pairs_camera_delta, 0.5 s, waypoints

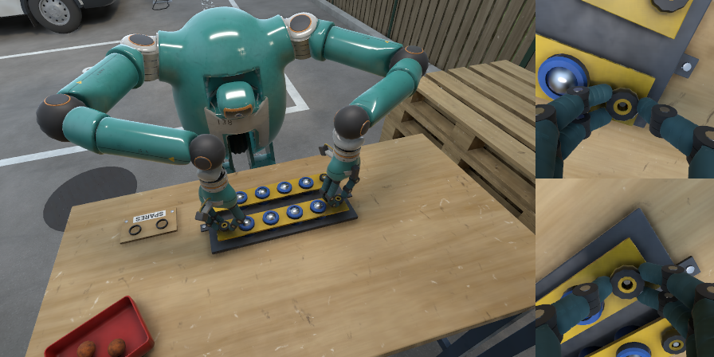R -108 116 731, 5 72 70, -95 -18 25, 20, tips 0 -18 145, 12 19 146, -12 18 146. L 191 49 773, 6 72 69, 85 -40 35, 20, tips 0 19 145, 12 -19 146, -12 -19 146. Base. Camera 1493, -5 -71 -70

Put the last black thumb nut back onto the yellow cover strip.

R: position x=-1 y=+1 z=+1 rotation rx=+1.9 ry=+26.8 rz=+26.3 grip=-15 thumb thumb_x=+0 thumb_y=+17 thumb_z=-7 index index_x=+0 index_y=-16 index_z=-6 middle middle_x=+0 middle_y=-13 middle_z=-5 | L: position x=+1 y=+1 z=+0 rotation rx=+2.4 ry=+26.7 rz=+26.4 grip=-15 thumb thumb_x=+0 thumb_y=-15 thumb_z=-6 index index_x=+0 index_y=+13 index_z=-4 middle middle_x=+0 middle_y=+13 middle_z=-5 | base forward=+0 left=+0 turn_left=+0.0
